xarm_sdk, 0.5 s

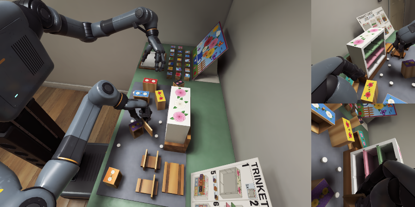R 485 3 160, 31 -36 -88, 77 64 1, 0, tips 17 39 124, 24 55 126, 6 56 124, -14 43 56. L 501 304 239, -27 -31 -91, -75 66 0, 96, tips 17 11 122, 28 -100 125, 6 -106 125, -13 -40 67. Base. Camera 547 -357 719, -1 64 -77, 100 4 2
right.set_servo_cartesian([485.1, 2.6, 159.9, 179.6, 28.2, 129.6])
right.set_gripper_position(0)
right.move_thumb(16.8, 38.9, 123.8)
right.move_index(24.2, 55.2, 125.7)
right.move_middle(5.6, 55.6, 124.2)
right.move_ring(-13.6, 43.0, 56.3)
left.set_servo_cartesian([501.5, 304.3, 239.1, -179.9, -24.6, -131.0])
left.set_gripper_position(850)
left.move_thumb(16.7, 11.4, 122.3)
left.move_index(28.5, -100.3, 125.3)
left.move_middle(5.6, -105.6, 124.6)
left.move_ring(-13.1, -40.2, 66.6)
base.move(0.0, 0.0, 0.0)

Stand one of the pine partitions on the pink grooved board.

right.set_servo_cartesian([519.2, 81.0, 106.3, 179.6, 29.3, 148.7])
right.move_thumb(22.3, 67.9, 110.7)
right.move_index(22.2, 36.1, 117.5)
right.move_middle(5.6, 44.5, 118.9)
right.move_ring(-13.5, 43.1, 56.3)
left.set_servo_cartesian([501.4, 304.2, 239.4, -179.9, -24.7, -131.0])
left.move_thumb(16.9, 11.1, 122.0)
left.move_index(29.0, -104.5, 123.6)
left.move_middle(5.6, -105.7, 124.6)
left.move_ring(-13.1, -40.2, 66.9)
